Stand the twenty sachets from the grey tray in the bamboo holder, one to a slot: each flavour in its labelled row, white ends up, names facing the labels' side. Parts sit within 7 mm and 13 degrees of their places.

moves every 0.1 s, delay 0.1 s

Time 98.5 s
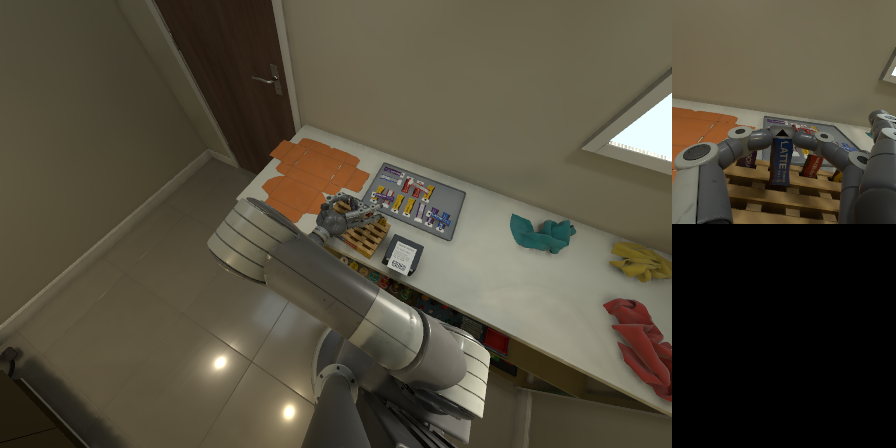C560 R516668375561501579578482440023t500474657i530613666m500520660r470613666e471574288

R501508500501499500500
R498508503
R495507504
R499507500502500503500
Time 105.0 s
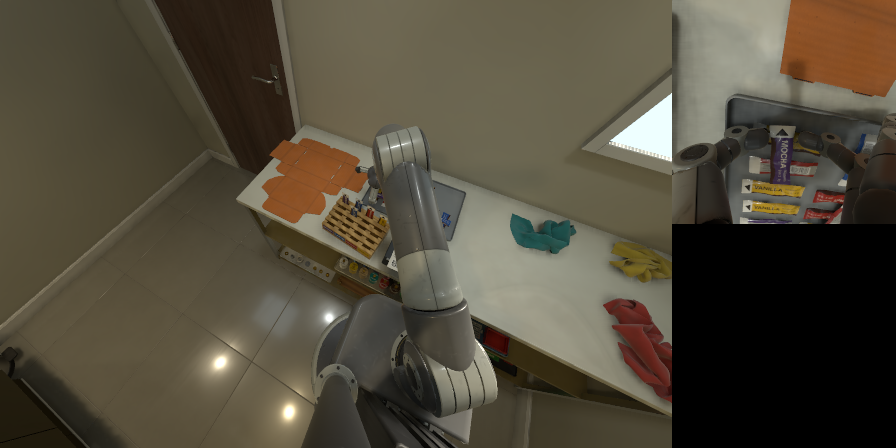C560 R546711412500600502534498594035t500470658i530625657m500528660r470624658e532580334

R500501500
hold
Rt500504500m500496500
Rt500505500m500495500
hold
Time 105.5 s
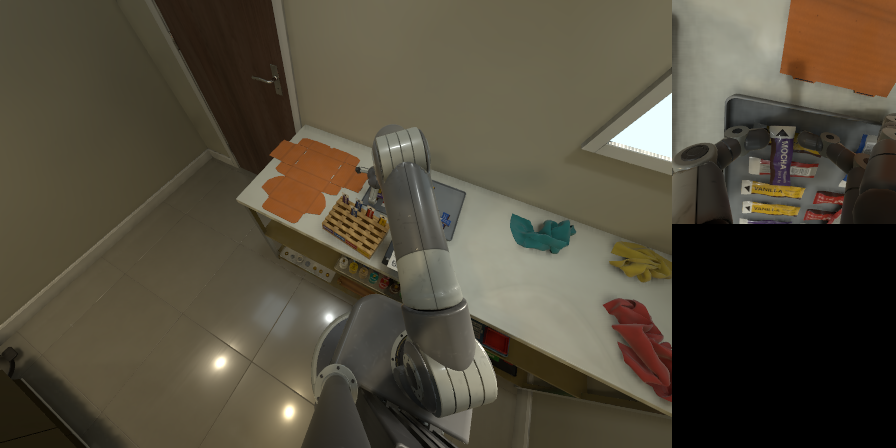C560 R546711412501600502534498594029t500472658i530625657m500525660r470624658e532580334

Rt500503500m500495500
Rt500502500m500495500
Rt500498500m500499500
Rt500499499i500498502m500499499r500499501
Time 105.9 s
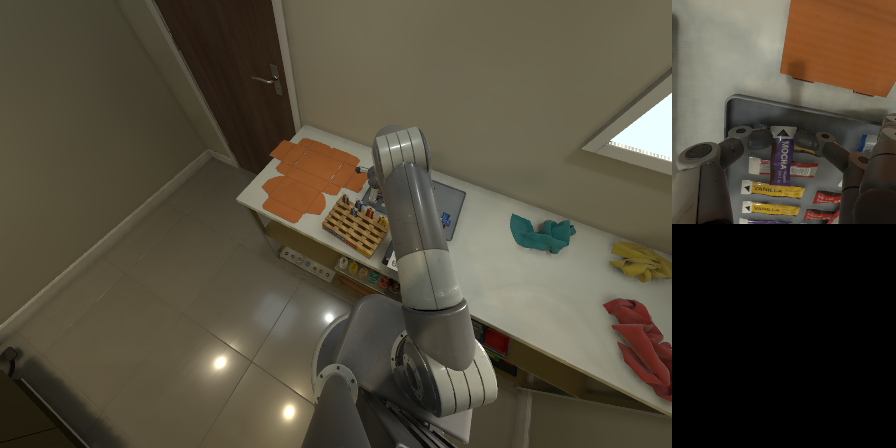C560 R546710412501600502534498594024t500474658i530625657m500521660r470624658e532580334

Ri500496503r500497503
Rt500502500i500495504m500498500r500496503
Ri500496503r500496503
Ri500494505r500497502
R500500500t500501500i500494505r500495504
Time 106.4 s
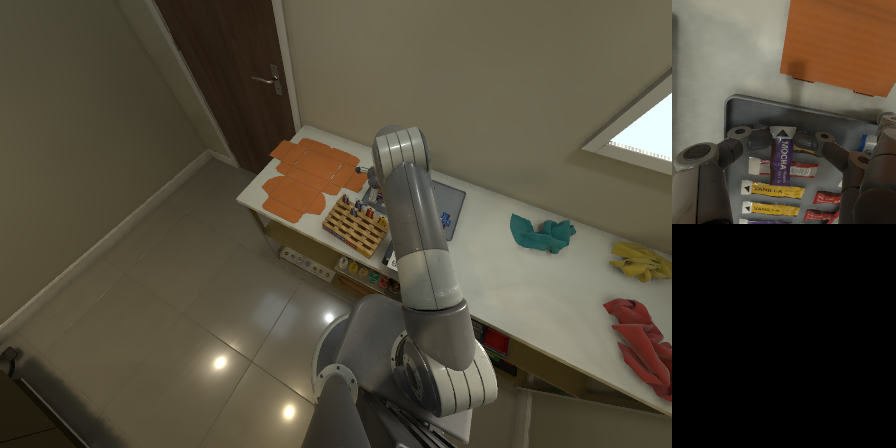C560 R546711412501600502534498594023t500474657i530619662m500521660r470619662e532580334

R500496499m500498499r500495504
R500489499t500501500i500498501m500497499
R500479499501501500500
R498471498503503501500i500499500
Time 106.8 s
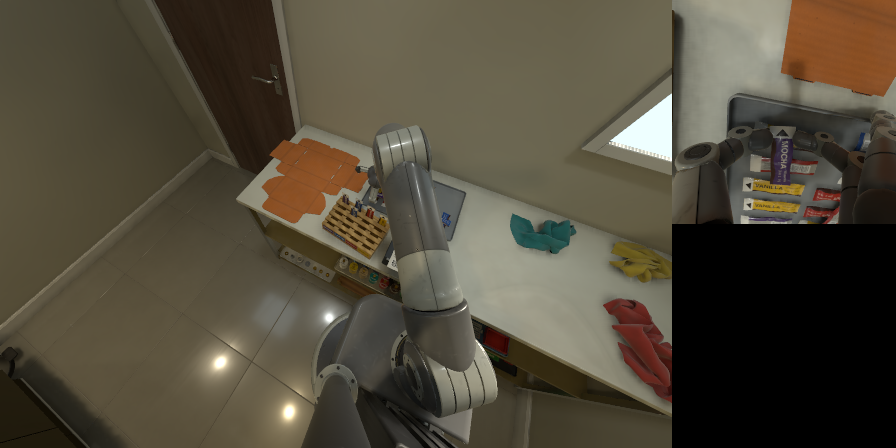C560 R546708411501600502534498594023t500474658i530614665m500521660r470614666e532578333

R496461496508510503500
R495454494514517504500
R494454492518523505500
R493459491520527507500
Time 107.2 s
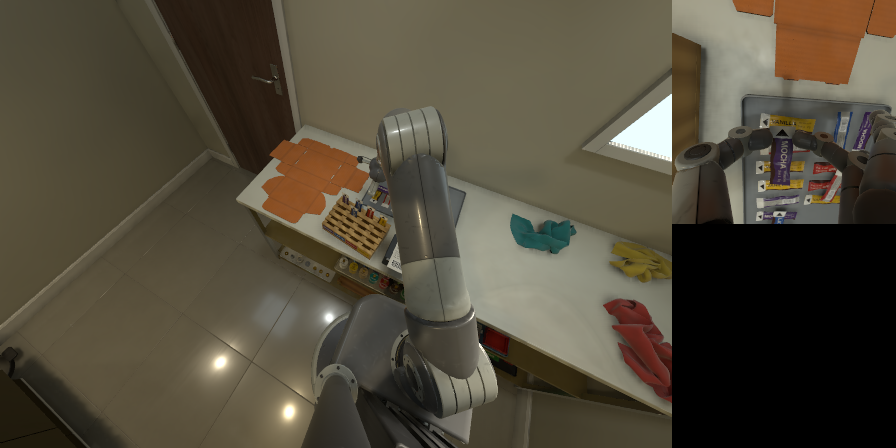C560 R545692410498599515548487587023t500474658i530613666m500520660r470614666e531562324

R492463492521529507500
R491463491521528507500
R488463490522527507500
R487463489523527507500
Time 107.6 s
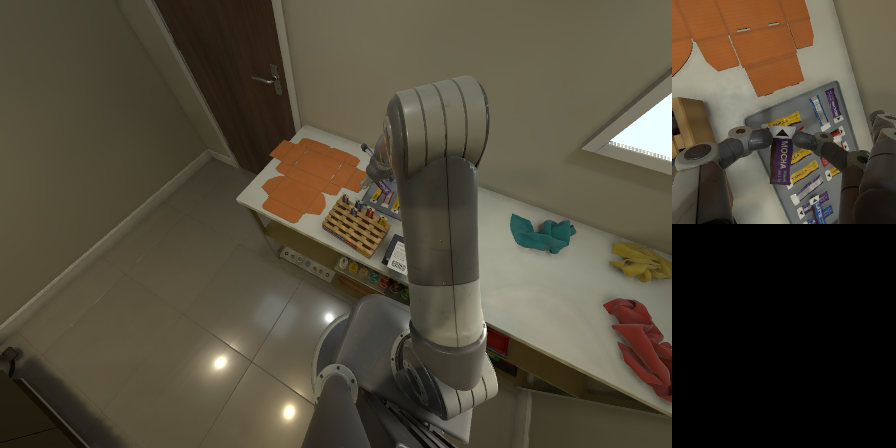C560 R541674407502589546581471551023t500474658i530613665m500520660r470614666e529543306

R484463487523526506500
R480463485523525506500
R475466482524523505500
R471470480524521503500
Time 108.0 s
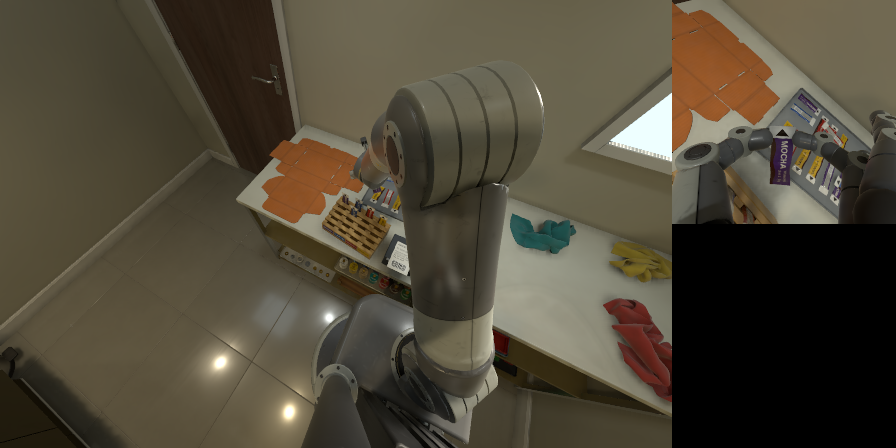C560 R533655401520565573596472498023t500474658i530613665m500520660r470614666e522532287

R467477478524519501500
R463484475523516500500
R461495475522514497500
R461507474521512494500
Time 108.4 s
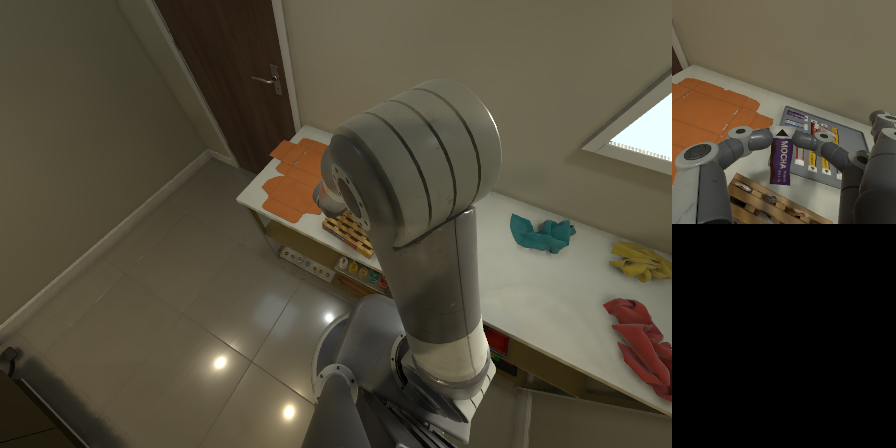C560 R521645392538542582592481467023t500474658i530613665m500520660r470614666e511534283

R463519478520510492500e432551506
R469529482518509491500e440560516
R479537489513508491500e450562518
R488541498508507493500
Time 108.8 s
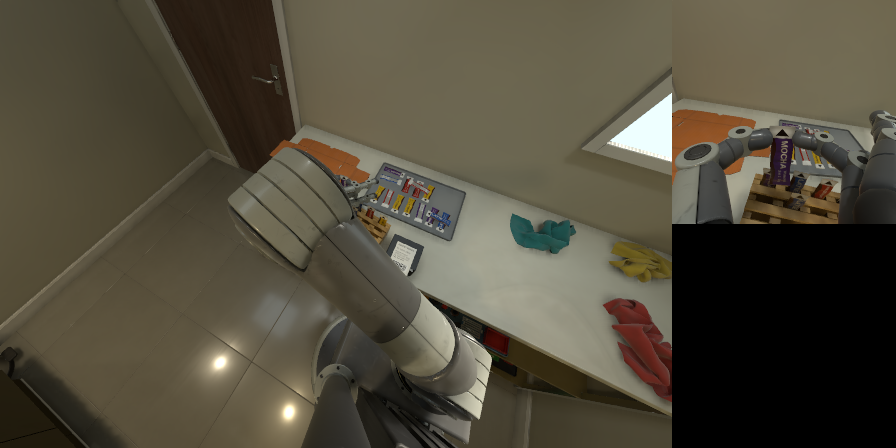C560 R507651381555513583583484447023t500474658i530613665m500520660r470614666e486553286

R494538503505504496500
R502528508
R506517509500500500500
R504508505
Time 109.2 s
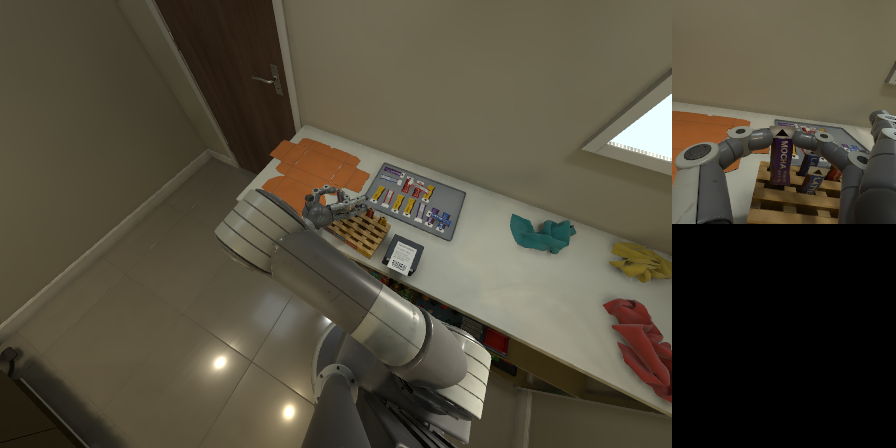C560 R505667382561501579578483440023t500474658i530613665m500520660r470614666e473575292

hold
hold
hold
hold
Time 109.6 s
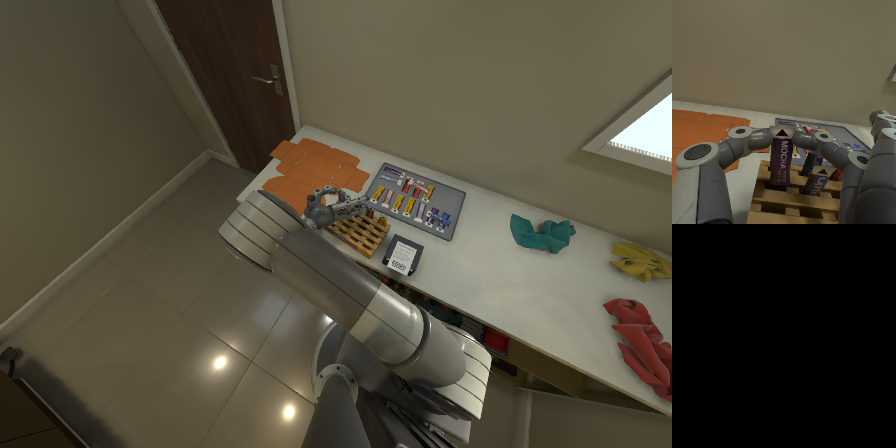C560 R505668383561502579578484440023t500474658i530613665m500520660r470614666e472575292

R499504500
R499508501501499500500
R497509503
R495507504
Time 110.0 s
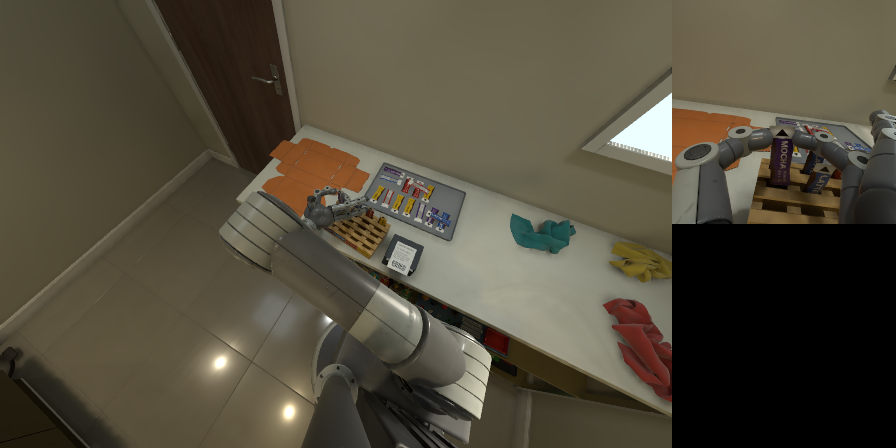C560 R505670383561501580579484440023t500474658i530613665m500520660r470614666e472577293

R499507500502500503500
R504508496504500506500
R507511493505500507500
R508514493506500507500
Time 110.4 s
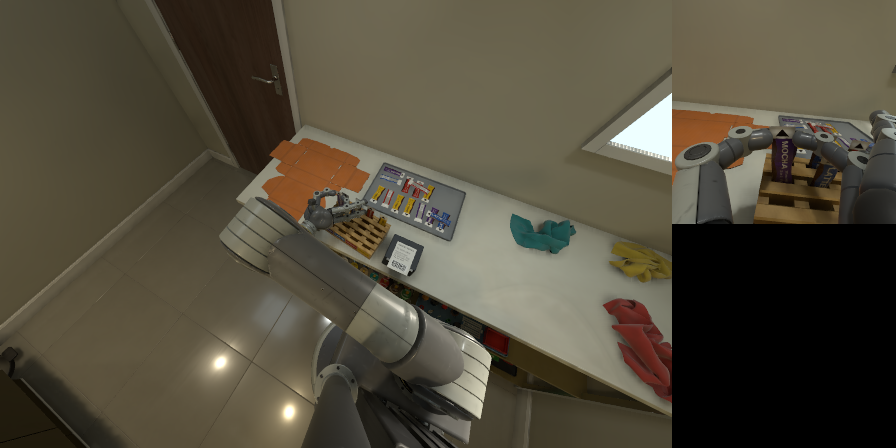C560 R505674383560501580579491440023t500474658i530613665m500520660r470614666e469582292

R506515495504500505500
R502512497502500503500
R501507499
hold
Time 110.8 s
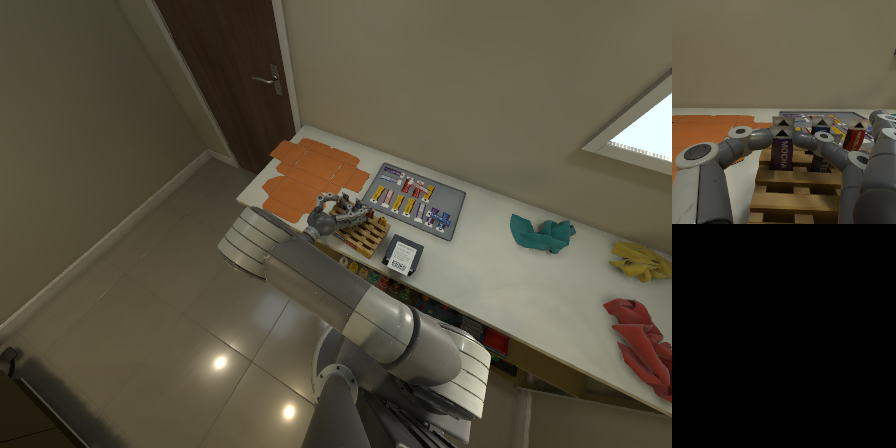C560 R507680381560501580580500440023t500474658i530613665m500520660r470614666e467587292

R500500500
hold
Rm500498499
Rt500501500m500499500
R499499498t500499500m500501500
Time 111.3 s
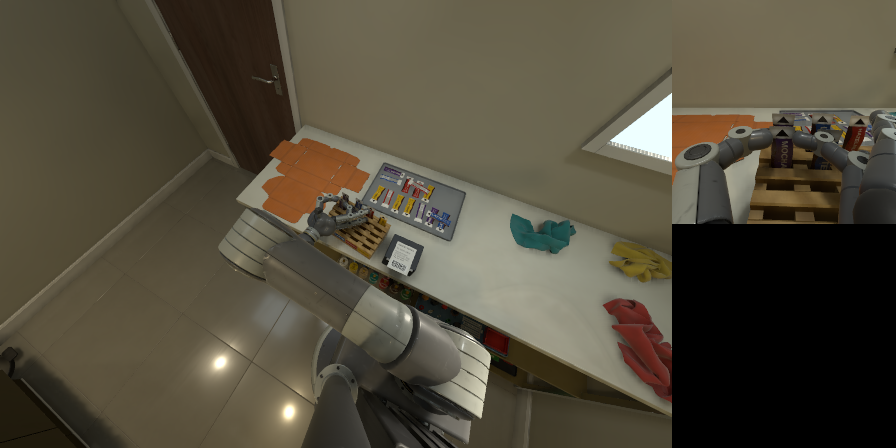C560 R507680381560501580580500440023t500474658i530613665m500520660r470614666e467587292

R497497496t500497500m500502500
R496493494t500496500m500504500
R500482493t500495500i500503498m500507500r500503498e505481495
R508473495498501500500t500497500i500507495r500507495e512470498
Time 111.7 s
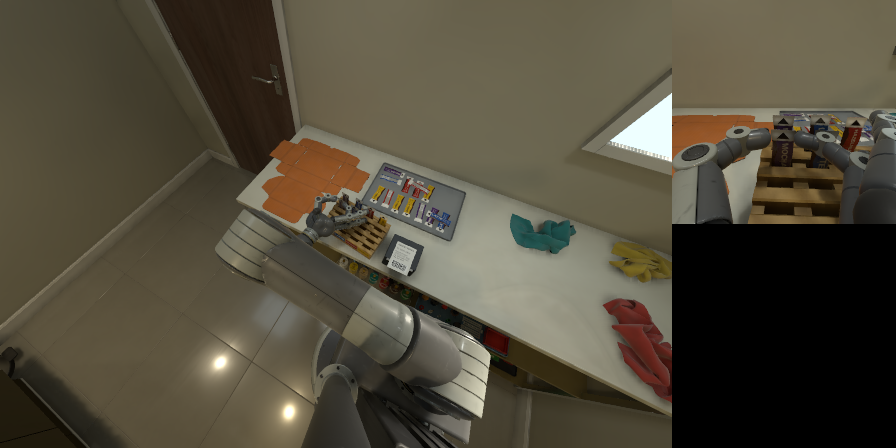C560 R506678379560501580580500440029t500471658i530613665m500523660r470614666e467585291

R526472505492507498500t500499500i500508494r500508493e524463510
R542476515485513496500i500507494r500507494e537462524
R548485520478519497500i500505496
R547493521475524499500
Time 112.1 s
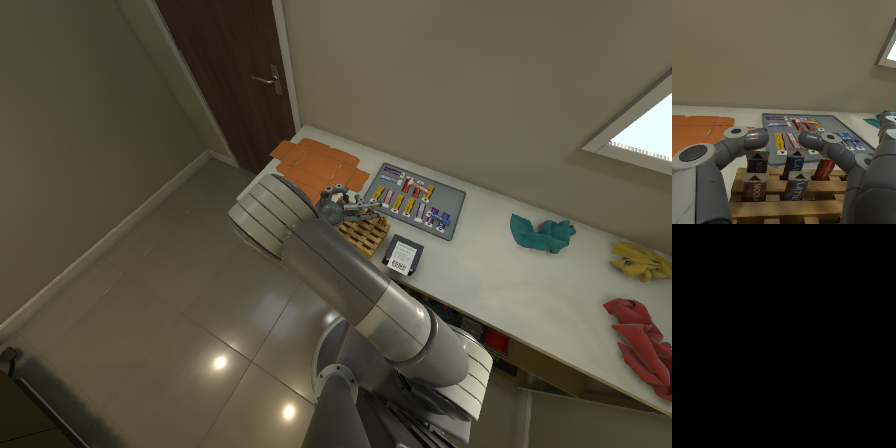C560 R522666383574515566567482428035t500469658i530623658m500528660r470623658e483566298

R548498523477527503500r500501499
R550502524482529508500
R552503524494530514500
R551504522507530518500
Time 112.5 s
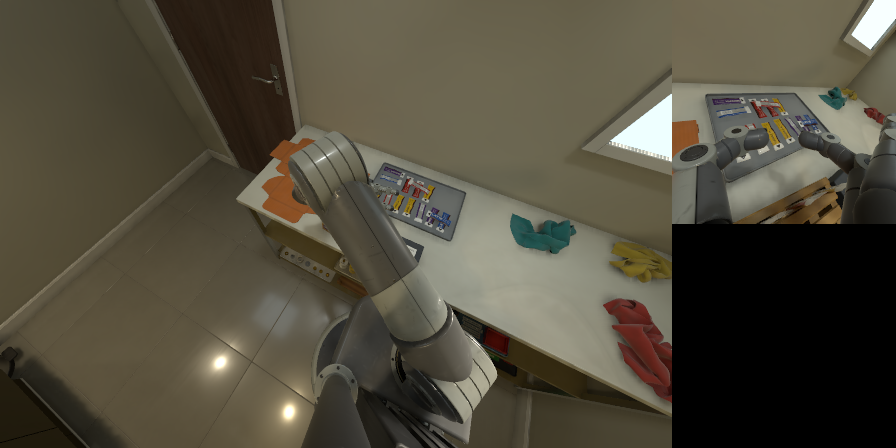C560 R541667391590534528539467414035t500469658i530624657m500528660r470624657e497565311

R549506520515529519500
R547507519517527519500
R547509518518526520500
R546510517519525520500
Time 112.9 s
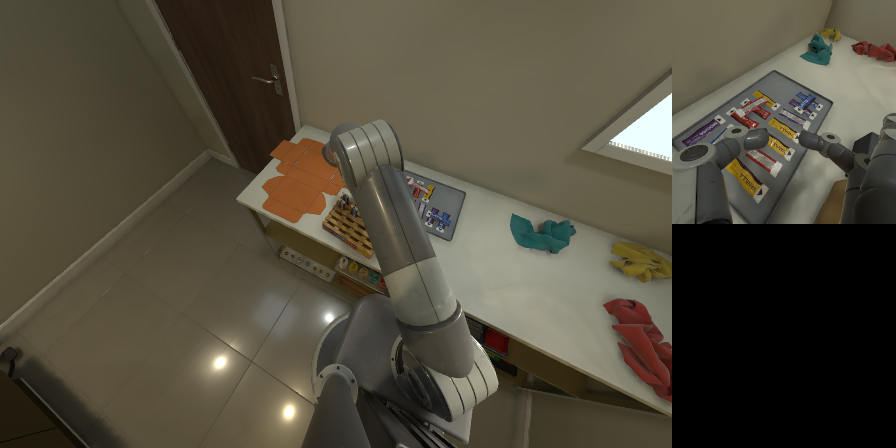C560 R566671400580560497497498400035t500469658i530624657m500528660r470624657e519569325

R543511516517521520500e552493511
R539512514515518521500e561491507
R536512512513516521500e565493504
R533513511511513520500e566496500
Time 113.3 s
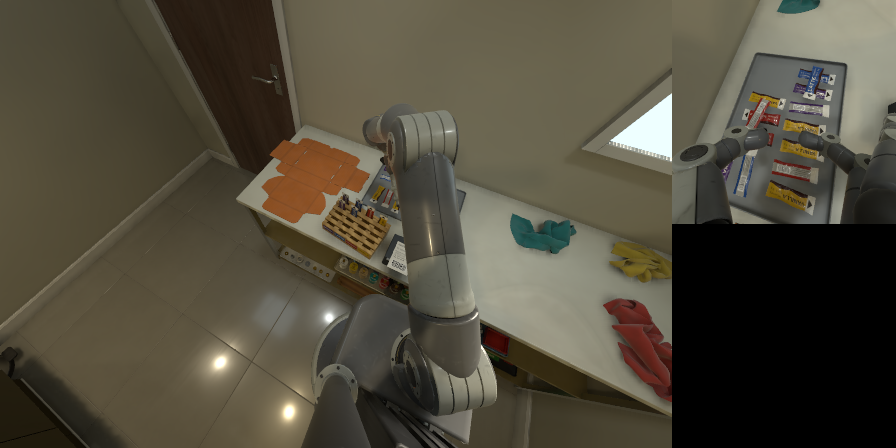C560 R581676406559580492468515407035t500469658i530624657m500528660r470624657e537567328

R530514510509511520500e566500497
R527516509507509520500e564507496
R525517509506508520500e564513493
R524519508505507521500e566523493
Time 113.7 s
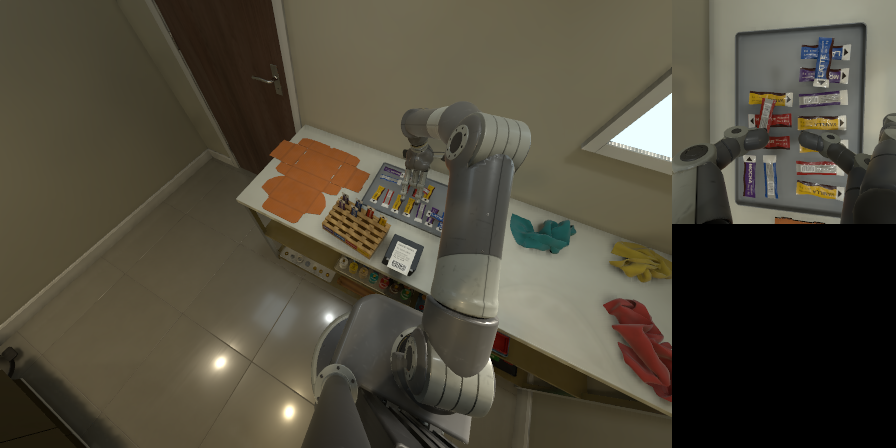C560 R595684411528596496445512417035t500469658i530624657m500528660r470624657e572570327

R525521508504507521500e566533491
R525527508503506518500e558544493
R524533508502504514500e547553496
R517533506501502509500e530547499
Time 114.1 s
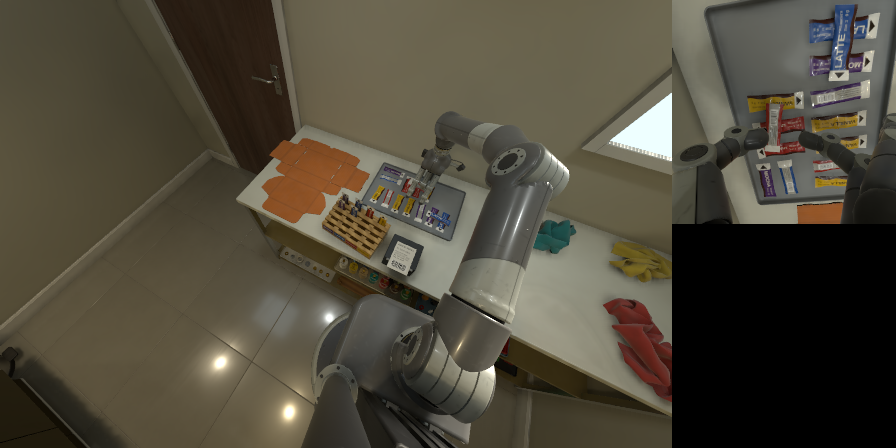C560 R604694414504600498436501423035t500469658i530624657m500528660r470624657e592582325

R510527503e516533500
R503516501e507517500
R500506500
hold
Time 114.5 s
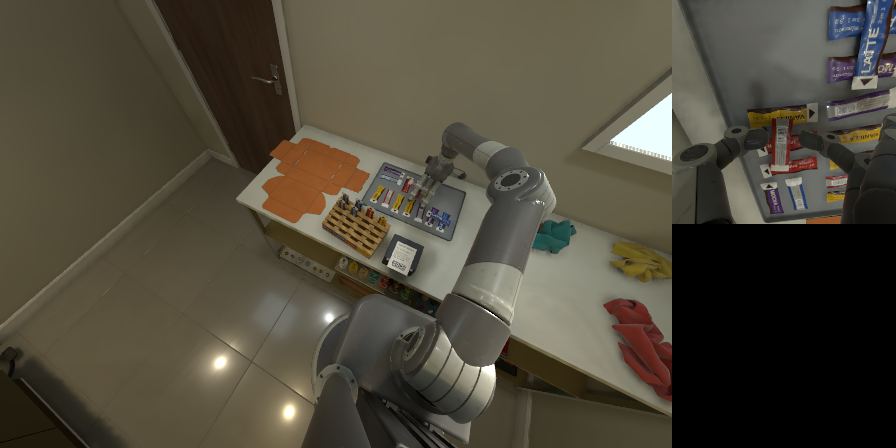C560 R608704415498600499435498424035t500469658i530624657m500528660r470624657e601598324

hold
hold
R498507501e501508502
R496514502499501500500e500517504
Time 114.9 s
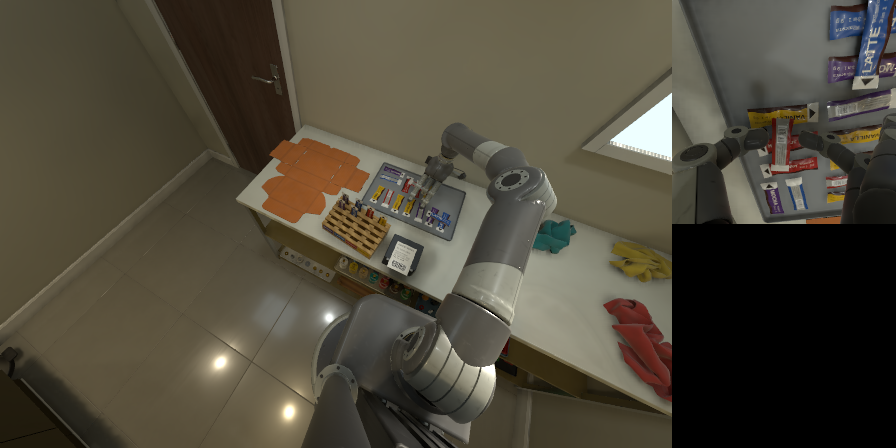C560 R608705416498600499435498424035t500469658i530624657m500528660r470624657e601599325

R498517502e502520502
R499515501e504517500
R500508499e503508499
R500502500e502503499
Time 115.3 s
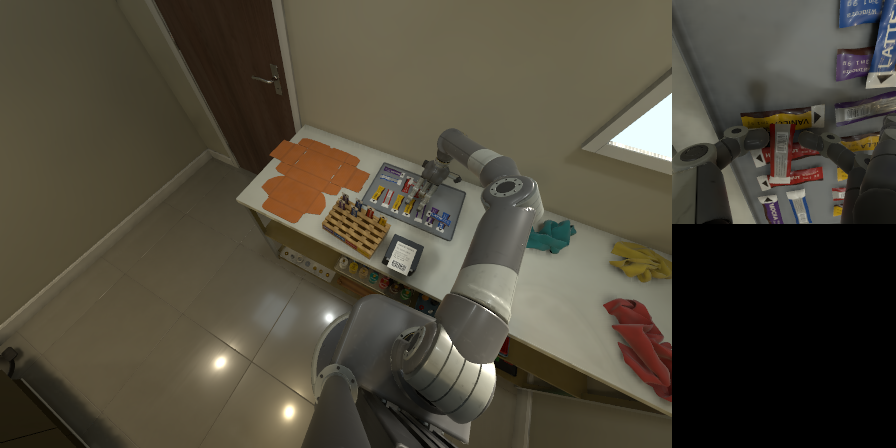C560 R607710416498600498435497424035t500470658i530624657m500528660r470624657e602606325

hold
hold
hold
Rt500505500m500495500
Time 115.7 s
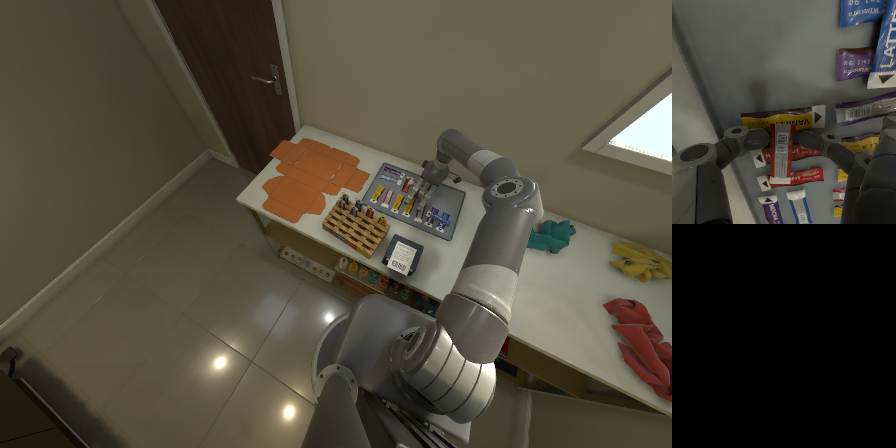C560 R607711416499600498435498424035t500470658i530624657m500528660r470624657e602607325

hold
Rm500495500
Rt500503500m500495500
Rm500495500
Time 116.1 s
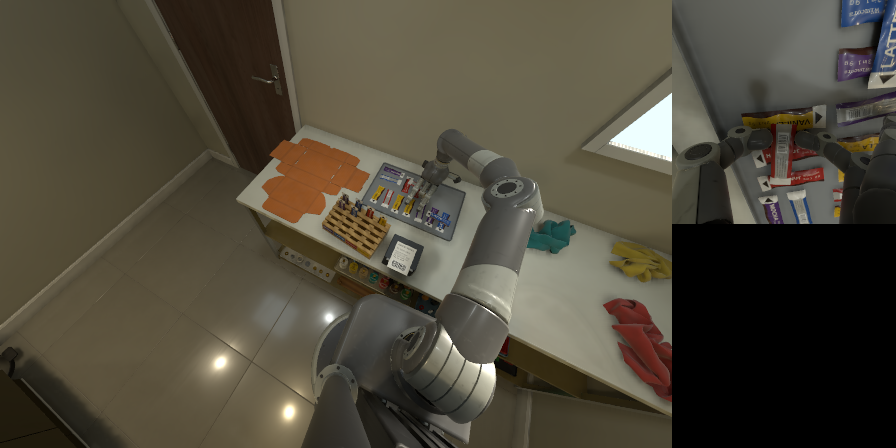C560 R607711416499600498435498424025t500474657i530624657m500523660r470624657e602607325

Rt500498500i500499501m500498499r500499501
Ri500496503r500495504
Rt500501500i500495504m500497499r500494505
Ri500495504r500493505
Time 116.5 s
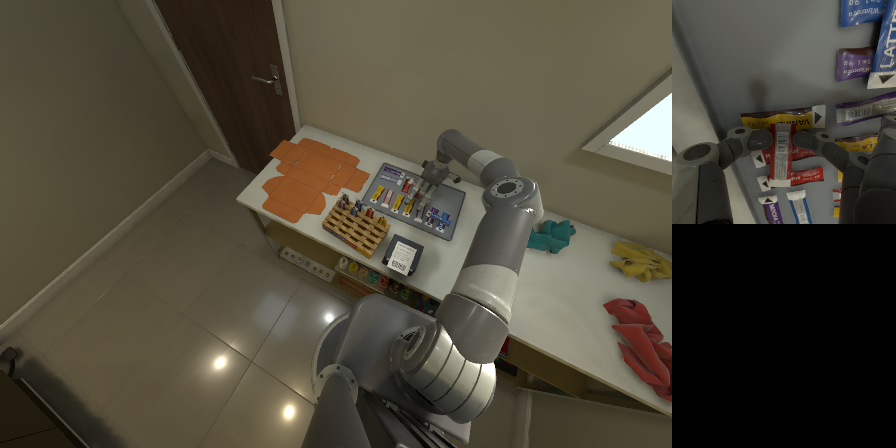C560 R607711416499600498435498424024t500474657i530621660m500521660r470620661e602607325

Ri500494505r500494505
Ri500494505r500495504
R500498500
R500493500i500497502
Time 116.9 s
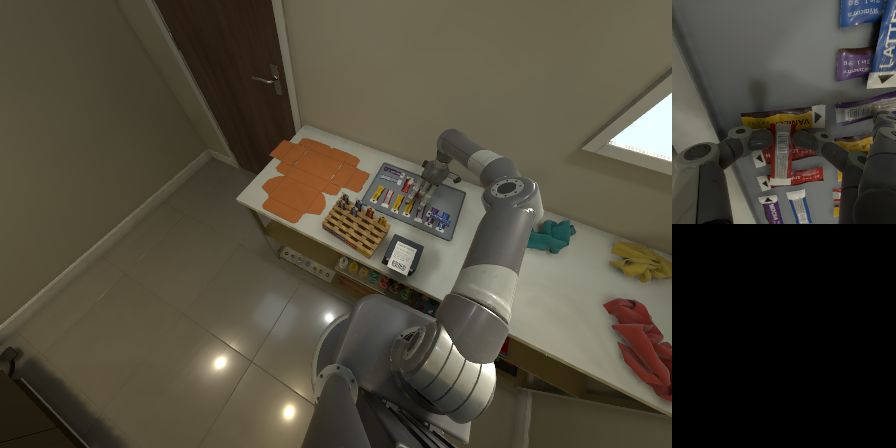C560 R607710416498600498435497424023t500474658i530616665m500520660r470615665e602606325

R501484500501499499500e508493493
R502474499503497498500
R503472498506493496500
R503476499511486492500
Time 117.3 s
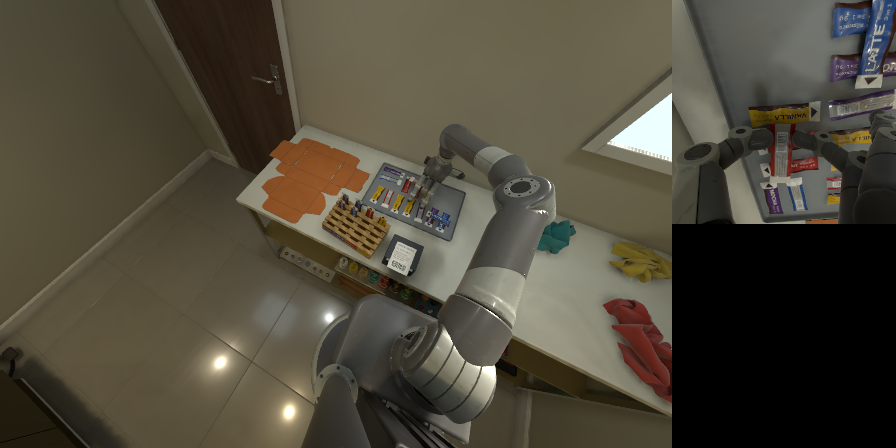C560 R608701416502600503439504421023t500474658i530614666m500520660r470614666e606599320

R504481498515481488500
R505482496517477485500
R505483496516475482500e510464473
R506486497514476482500
